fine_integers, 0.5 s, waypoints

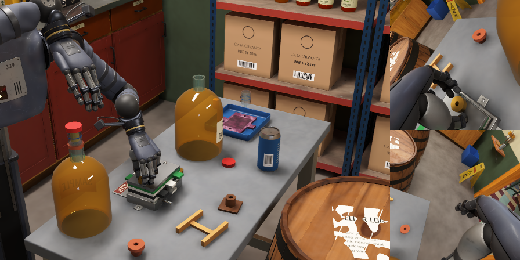R 494 35 459, 0 0 -100, 100 0 0, 96, tips 15 -12 123, 21 106 124, 4 106 125, -13 107 122, -28 104 102. L 413 249 93, 0 0 -100, -98 17 0, 36, tips 16 -21 124, 23 -72 125, 6 -72 125, -10 -40 66, -22 -39 60. Camera 1517 -562 987, -65 60 -47, 68 73 0
49424,3451,45879,-22212,-22211,17,9600,1493,-1202,12307,2112,10563,12425,394,10632,12533,-1256,10667,12163,-2816,10435,10224,41285,24947,9326,-20178,24022,-38,3615,1556,-2089,12401,2315,-7219,12508,631,-7189,12459,-955,-4029,6583,-2155,-3876,5988

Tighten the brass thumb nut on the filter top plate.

49391,3393,45895,-22211,-22208,8,9600,1492,-1200,12307,2113,10562,12425,393,10631,12533,-1256,10666,12164,-2816,10434,10224,41259,24921,9321,-20155,24044,-13,2211,1570,-2987,12313,2301,-6437,12494,633,-6497,12467,-1055,-4029,6583,-2138,-3868,5985
